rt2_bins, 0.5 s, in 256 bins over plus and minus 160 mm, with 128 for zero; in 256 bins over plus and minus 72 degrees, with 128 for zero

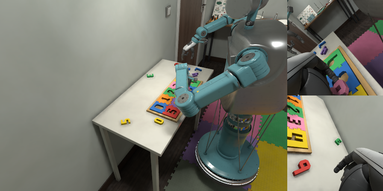R 408 -383 107, 0 0 -100, 88 47 0, 42, tips 15 8 124, 15 86 126, 6 43 74. L 355 -34 61, -1 -2 -100, 18 98 -2, 18, tips 16 -23 124, 16 -69 125, 6 -44 72. Base. Camera 285 982 766, 29 -74 -61, -95 -31 -7

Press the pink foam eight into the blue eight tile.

0 128 128 128 128 128 128 143 128 128 128 128 128 128 128 128 128 120 99 120 128 128 121 213 128 128 128 128 128 128 128 128 128 128 128 128
